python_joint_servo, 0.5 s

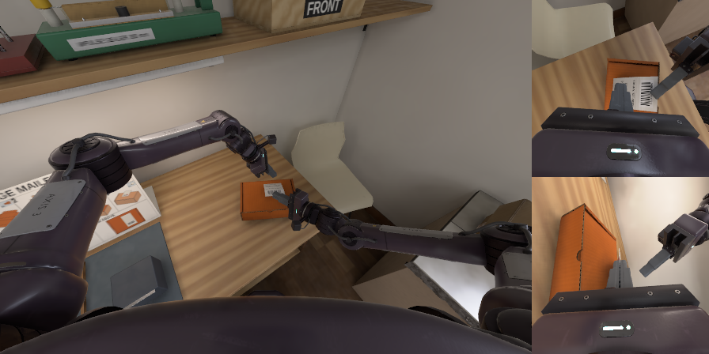R joints 49 54 -103 105 25 1 -20, 493 -41 132, 61 75 -24, 34 2 94, 0. L joints 81 23 -94 73 -53 13 56, 573 -30 165, 4 -55 -84, -100 -7 0, 0. Torso joints 801. Base. Head 0 52. Camera 132 -1 705, 62 0 -79, 0 -100 0
right.servo_j([0.860, 0.948, -1.792, 1.838, 0.433, 0.011, -0.355])
right.gripper.move(0.000)
left.servo_j([1.415, 0.396, -1.636, 1.275, -0.930, 0.235, 0.980])
left.gripper.move(0.000)
torso.move(0.801)
base.move(0.000, 0.000, 0.000)
head.move(-0.001, 0.900)

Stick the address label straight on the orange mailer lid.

right.servo_j([0.812, 0.905, -1.826, 1.764, 0.499, 0.047, -0.374])
left.servo_j([1.360, 0.366, -1.659, 1.214, -0.884, 0.226, 0.937])
